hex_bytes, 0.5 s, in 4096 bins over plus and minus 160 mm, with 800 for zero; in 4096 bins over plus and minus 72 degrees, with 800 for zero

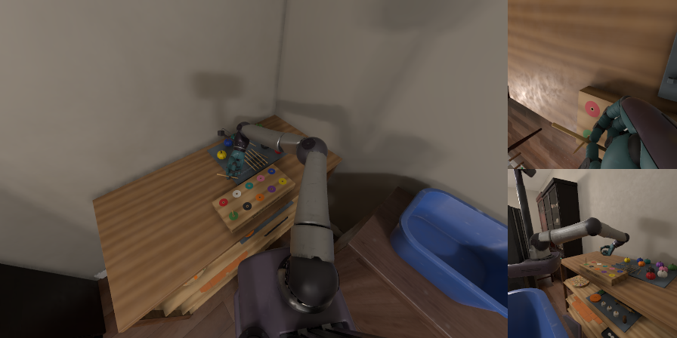R -105 604 445, -2 8 -100, -40 91 8, 0, tips 18 39 105, 19 54 107, 6 45 65, -10 42 58, -22 41 53. Base. Head -8 50. Camera 759, 0 77 64, 100 0 0

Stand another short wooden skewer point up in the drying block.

8007C59248A2A19AE5FFF800800800800800800800800800800800800800800800800800800800800
